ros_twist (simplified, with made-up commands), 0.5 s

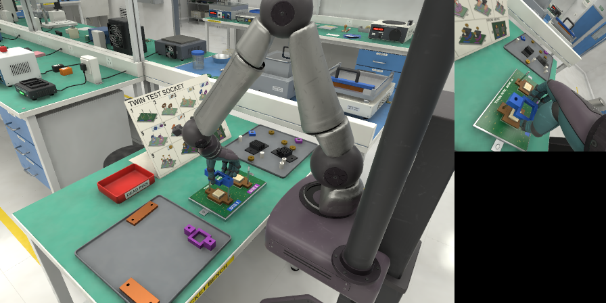R 399 14 104, 1 1 -100, 1 -100 -1, 43, tips 15 17 124, 21 74 126, 4 75 125, -13 71 122, -28 70 109. Base. Camera -96 616 680, 52 -67 -53, -79 -62 1

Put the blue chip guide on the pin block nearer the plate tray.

twist: {linear: {x: -0.001, y: -0.003, z: -0.012}, angular: {x: 0.00, y: 0.00, z: 0.00}}
gripper: {position: 0.027}
thumb: {thumb_x: 0.000, thumb_y: 0.000, thumb_z: 0.000}
index: {index_x: 0.000, index_y: 0.000, index_z: 0.000}
middle: {middle_x: 0.000, middle_y: 0.000, middle_z: 0.000}
ring: {ring_x: 0.000, ring_y: 0.000, ring_z: 0.000}
little: {little_x: 0.000, little_y: 0.000, little_z: 0.000}
cmd_vel: {linear: {x: 0.000, y: 0.000}, angular: {z: 0.000}}
